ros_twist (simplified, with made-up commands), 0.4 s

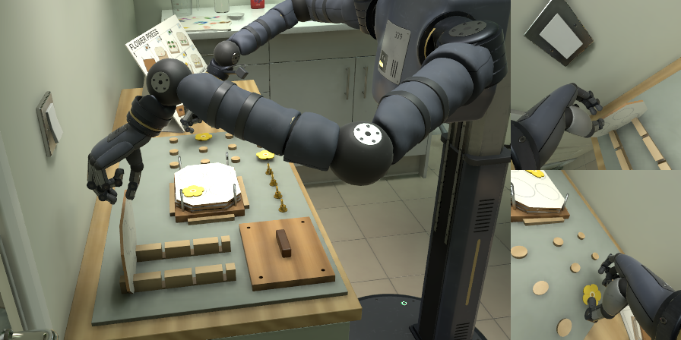R 526 -318 47, 0 0 -100, 90 43 0, 34, tips 15 13 109, 15 81 110, 6 43 74, -10 40 66, -21 39 59. L 701 250 182, 0 0 -100, -100 2 0, 14, tips 15 -33 124, 24 -62 125, 6 -61 125, -10 -40 66, -21 -39 60. Base. Camera 594 1087 635, -13 -88 -46, -99 17 -3

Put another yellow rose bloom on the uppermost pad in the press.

right_twist: {linear: {x: -0.003, y: -0.038, z: -0.015}, angular: {x: 0.01, y: -0.01, z: 0.08}}
right_gripper: {position: 0.034}
right_thumb: {thumb_x: 0.000, thumb_y: 0.000, thumb_z: 0.000}
right_index: {index_x: 0.000, index_y: 0.000, index_z: 0.000}
right_middle: {middle_x: 0.000, middle_y: 0.000, middle_z: 0.000}
right_ring: {ring_x: 0.000, ring_y: 0.000, ring_z: 0.000}
right_little: {little_x: 0.000, little_y: 0.000, little_z: 0.000}
left_twist: {linear: {x: 0.000, y: 0.000, z: 0.000}, angular: {x: 0.00, y: 0.00, z: 0.00}}
left_gripper: {position: 0.014}
left_thumb: {thumb_x: 0.000, thumb_y: 0.000, thumb_z: 0.000}
left_index: {index_x: 0.000, index_y: 0.000, index_z: 0.000}
left_middle: {middle_x: 0.000, middle_y: 0.000, middle_z: 0.000}
left_ring: {ring_x: 0.000, ring_y: 0.000, ring_z: 0.000}
left_little: {little_x: 0.000, little_y: 0.000, little_z: 0.000}
cmd_vel: {linear: {x: 0.000, y: 0.000}, angular: {z: 0.000}}
